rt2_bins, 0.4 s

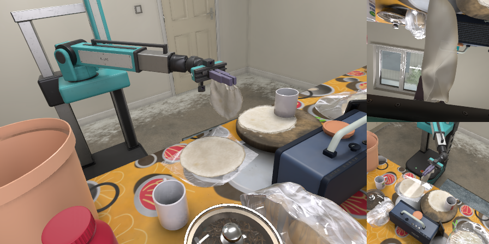R 802 401 998, 100 -7 1, 7 100 0, 4. Camera 1330 -21 1246, -79 35 -50, 47 87 -12

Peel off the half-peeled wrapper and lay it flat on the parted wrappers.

0 128 128 128 128 128 128 255
